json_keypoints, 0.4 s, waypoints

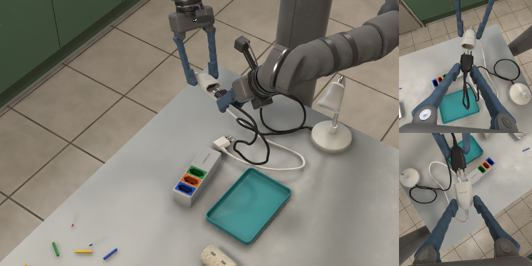R 490 -176 183, 39 32 -87, 70 -71 5, 41. L 583 -82 208, -34 -47 -81, -69 72 -12, 27. Camera 1643 142 1269, -66 -18 -73, -28 96 1
{"right": {"points": [443.4, -214.3, 286.7, 468.5, -154.4, 181.3, 511.4, -198.0, 184.5]}, "left": {"points": [624.3, -25.3, 305.8, 566.8, -64.8, 205.3, 599.2, -98.6, 211.1]}}

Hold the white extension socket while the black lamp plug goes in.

{"right": {"points": [443.5, -214.5, 287.0, 471.9, -158.0, 181.8, 507.9, -194.6, 184.4]}, "left": {"points": [613.3, -38.8, 305.0, 566.3, -86.6, 204.9, 579.9, -101.0, 207.5]}}
